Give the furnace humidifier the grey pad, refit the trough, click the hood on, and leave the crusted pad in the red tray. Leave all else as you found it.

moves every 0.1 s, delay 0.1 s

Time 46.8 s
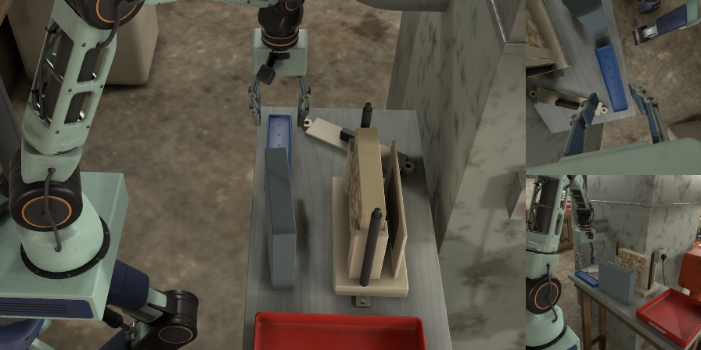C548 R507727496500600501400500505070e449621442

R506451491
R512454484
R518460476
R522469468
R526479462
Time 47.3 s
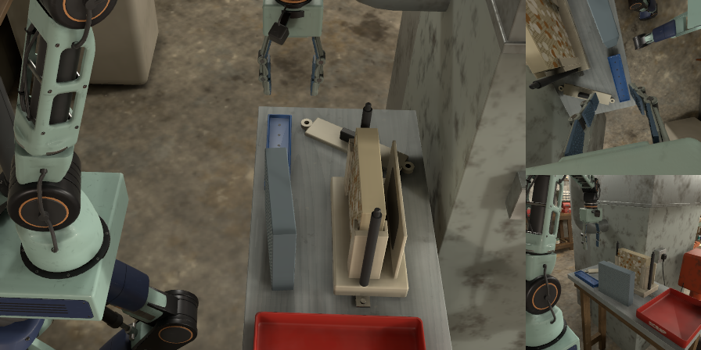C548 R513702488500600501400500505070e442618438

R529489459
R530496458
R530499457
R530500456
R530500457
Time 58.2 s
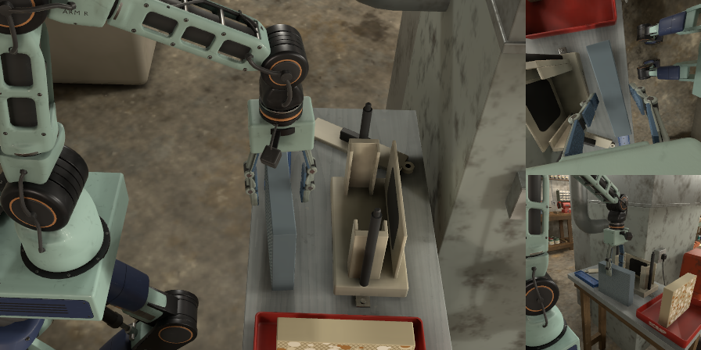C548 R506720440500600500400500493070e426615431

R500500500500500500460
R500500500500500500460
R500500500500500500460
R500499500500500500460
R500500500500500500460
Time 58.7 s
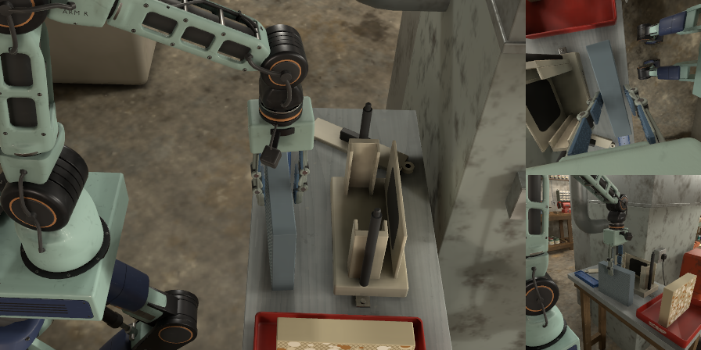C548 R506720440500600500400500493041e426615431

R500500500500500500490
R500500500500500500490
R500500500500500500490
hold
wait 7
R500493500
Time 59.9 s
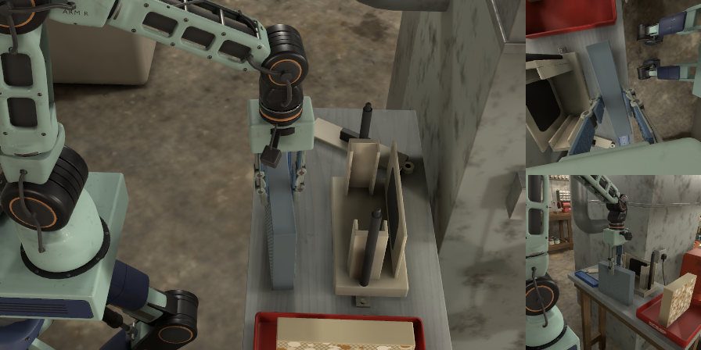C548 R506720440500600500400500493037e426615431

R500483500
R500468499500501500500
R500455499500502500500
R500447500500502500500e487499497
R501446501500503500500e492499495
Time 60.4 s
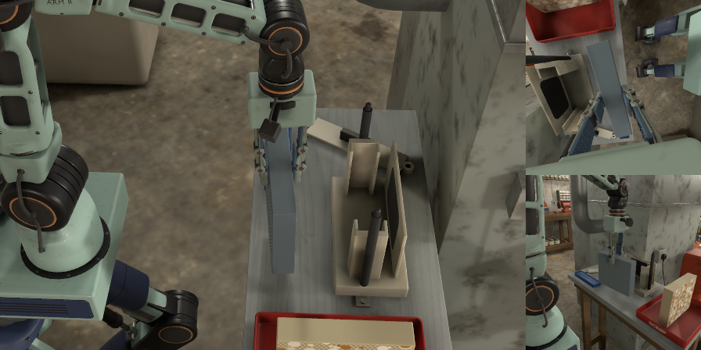C548 R506705440500600500400500495037e422614432

R508440503500503500500
R516445503500503500500
R528460504500504500500
R539469507500504500500
R546481509500503500500
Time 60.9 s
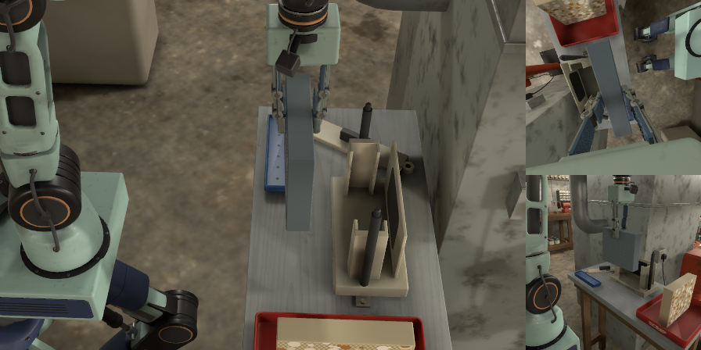C548 R515678442500600500400500501037e425614432

R550492509500502499500
R548499506500502499500
R544502503
R532507500
R518512499
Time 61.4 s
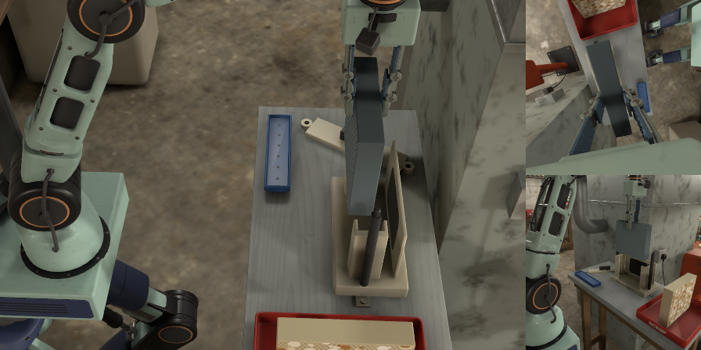C548 R540675445500600500400500505037e452622436

R507509500
R502503500
hold
R500500500
hold
R500504500
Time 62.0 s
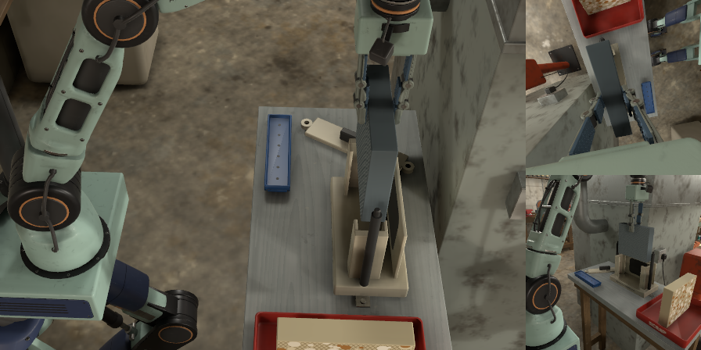C548 R543678444501600500400501505037e456624436

R500509500499500501500
R500511501
R500512501
R500513500
R500515500
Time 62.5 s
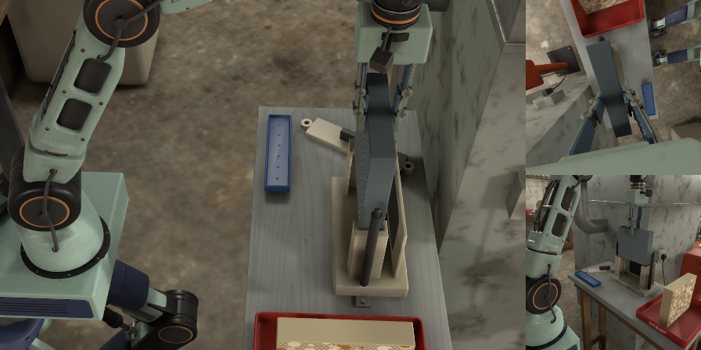C548 R543683445500600499400500505037e457624437

R500522500
R499531500
R500537500
R500539500e501501504
R500535500
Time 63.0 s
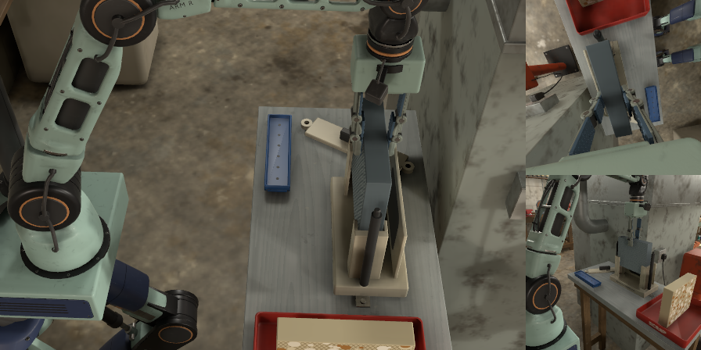C548 R543698445500600499400500505037e456624437

R500528500
R500520500
R499514500
R499508500
hold
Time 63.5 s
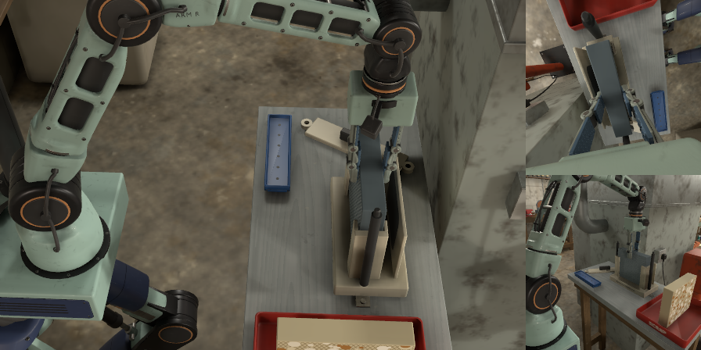C548 R543712445500600499400500505037e457624438

hold
R500501500499500500533
hold
hold
hold
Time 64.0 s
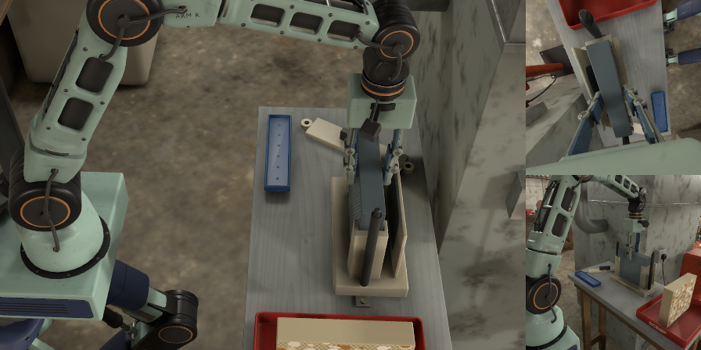C548 R543713445500600499400500505051e457624438

hold
hold
hold
R500494500
R500484500
R500471500
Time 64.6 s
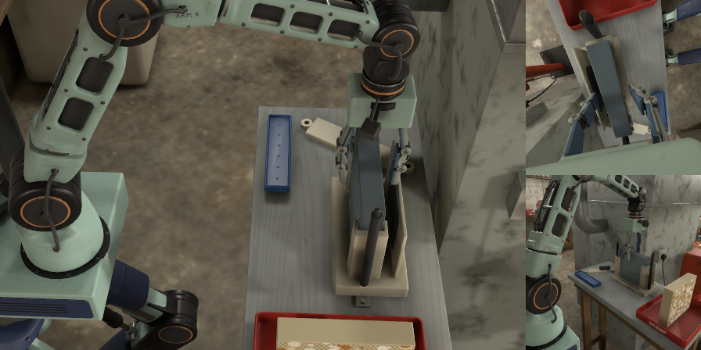C548 R543712445500600498400500505070e457624438

R500460500
R498459503
R494466508
R487478519
R479491531
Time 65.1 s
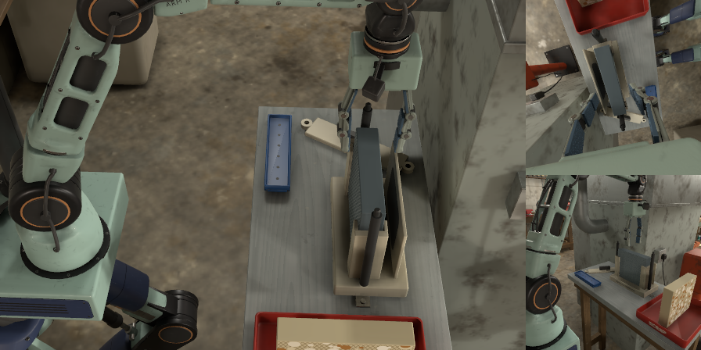C548 R542693446500600498400500505070e454623437

R473497538501500500500
R470499542
R470501542
R471503543
R471507542501500501500
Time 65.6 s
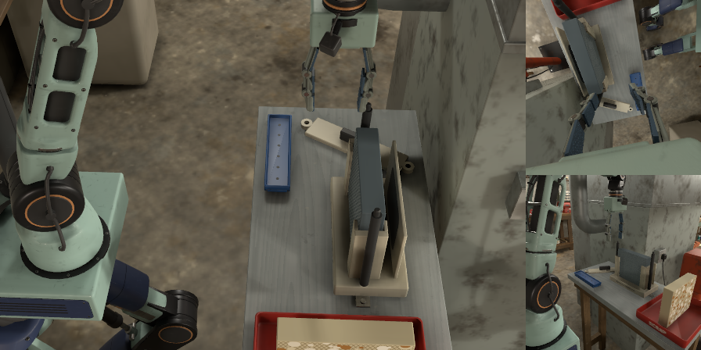C548 R528691467501600499400501505070e444619440

R471513541
R473521539
R475528535
R480536529
R485543522
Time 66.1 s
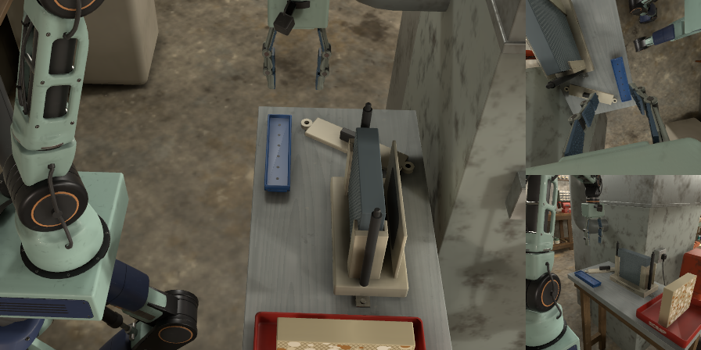C548 R513700489500600499400500505070e439618443

R489547516
R492549511501500500500
R496550506
R499548502
R500540500
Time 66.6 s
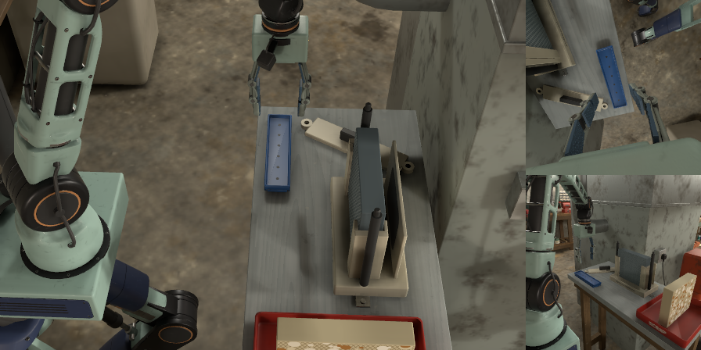C548 R507726497500600499400500505070e444620448

R500528500e507505508
R500515500
hold
R500500500
hold
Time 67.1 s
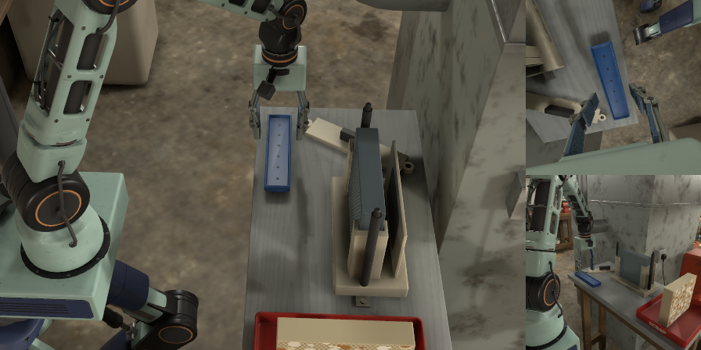C548 R507739497500600500400500505070e448623452

hold
R500504500
R500510500
R500517500
R500523499
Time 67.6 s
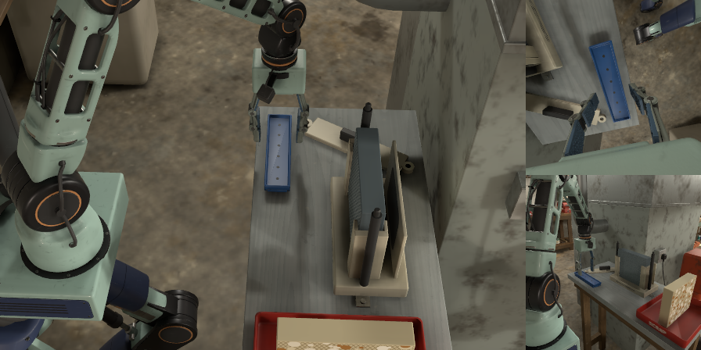C548 R507742497500600500400500505070e449623453

R500523499
R501517500
R501509500
hold
R500501500
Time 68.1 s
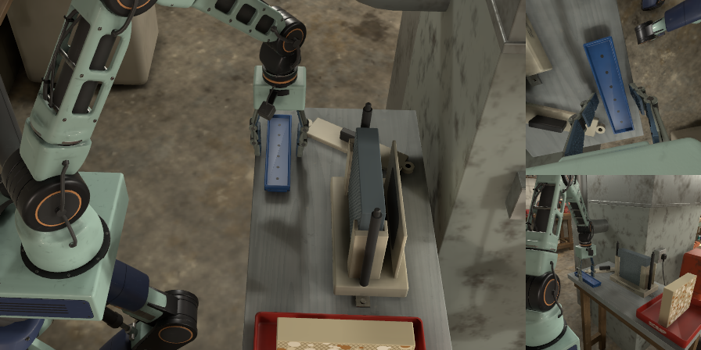C548 R507751497500600500400500505070e453626455

hold
R499500500500500500460
R499500500500500500460
R500500500500500500460
R500500500500500500460
R500500500500500500460
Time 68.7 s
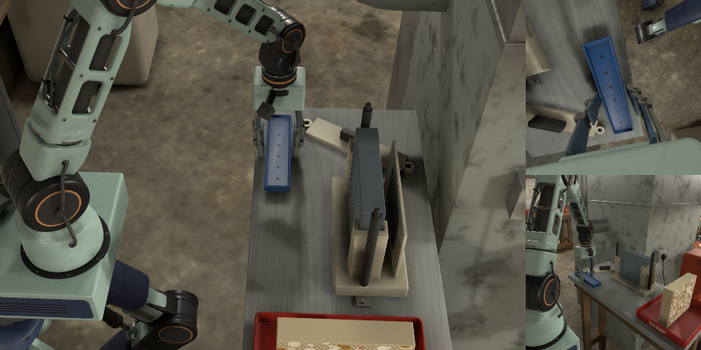C548 R507751497500600500400500505050e453626455

R500500500500500500490
R500499500500500500490
R500493500500500500490
R500483500
R500470500
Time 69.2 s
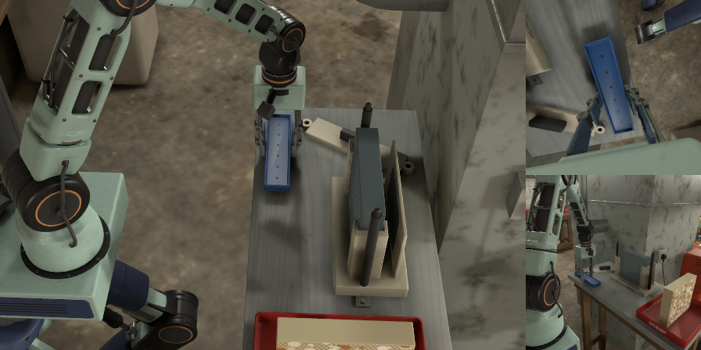C548 R507750497500600500400500505049e453626455

R500457500
R501449498
R502447495
R504448490
R506450485
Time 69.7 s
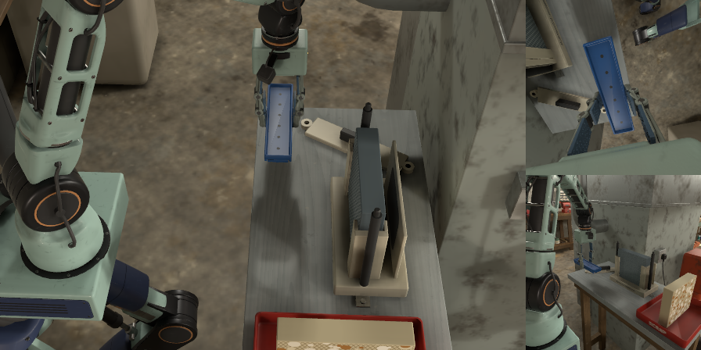C548 R508727496500600500400500505049e443620448

R510453476
R513460468
R516468461
R518476456
R520485452
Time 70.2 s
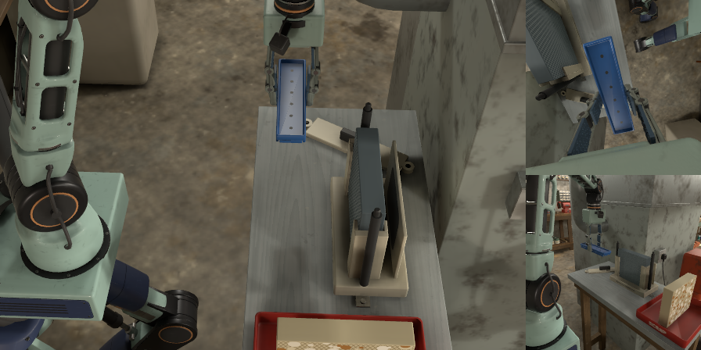C548 R513703481500600501400500505049e437617441

R520491451
R521496451
R521499450499501500500
R524500457
R528500468
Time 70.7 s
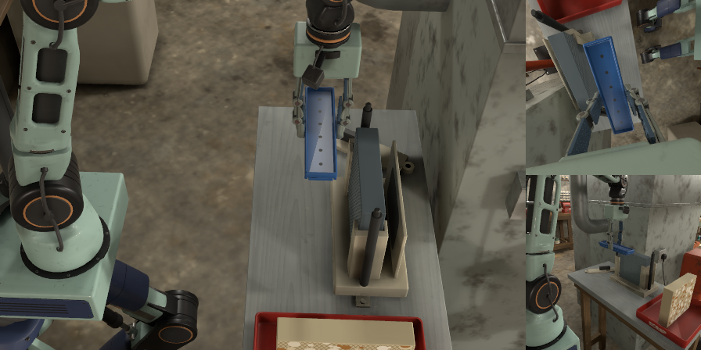C548 R524698454499600501400499505049e439617436

R533501481
R537501492
R530504498e527512508
R518509500
R507508501
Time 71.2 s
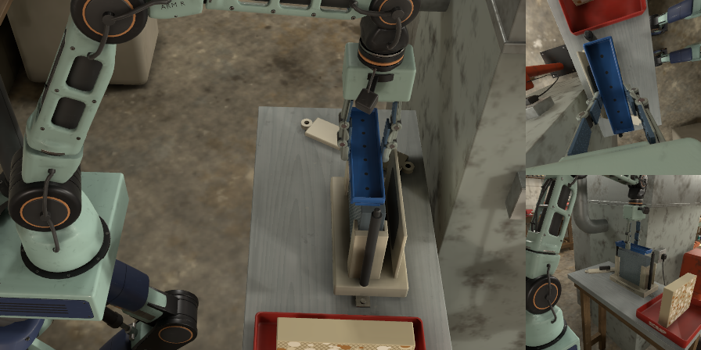C548 R541699444498600500400498506049e454623437

R502503500
hold
hold
R501504500
R501508500501500500500
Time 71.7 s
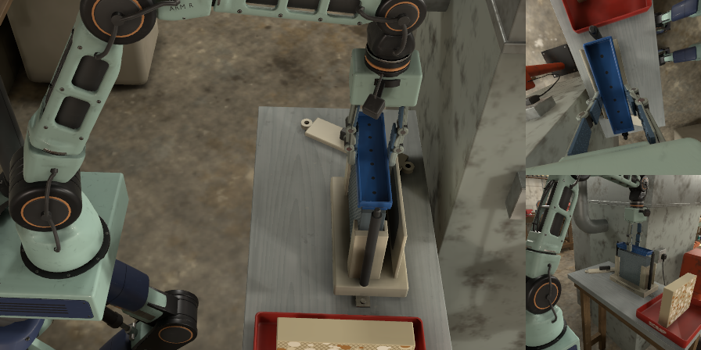C548 R543701445500600500400500506049e456624438

R500509500
R499509499
R500509500
R500508500
hold
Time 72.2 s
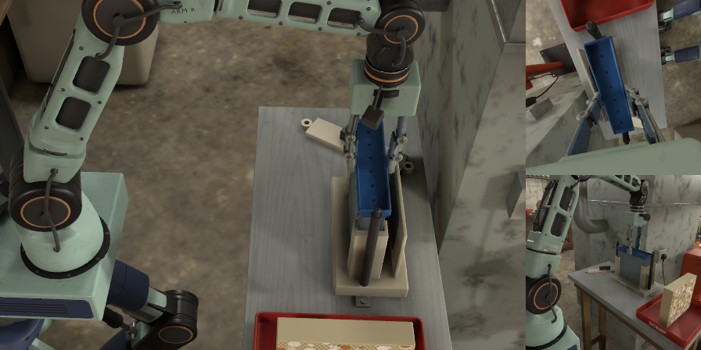C548 R543706444500600501400500506049e456624438

hold
R500502500
hold
R500502500500500500521
hold
hold
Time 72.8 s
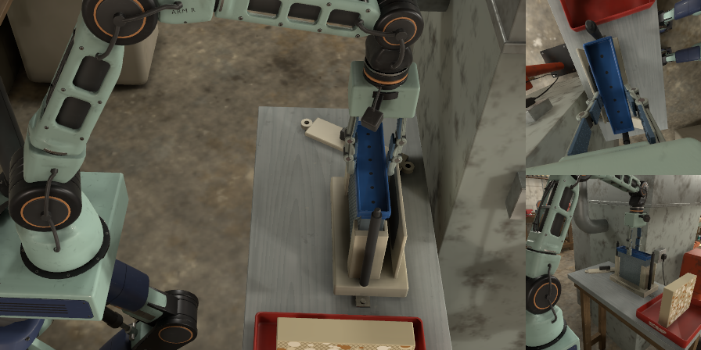C548 R543707444500600500400500505052e456624438

hold
R500498500
R500490500
R500480501
R500473504500499500500
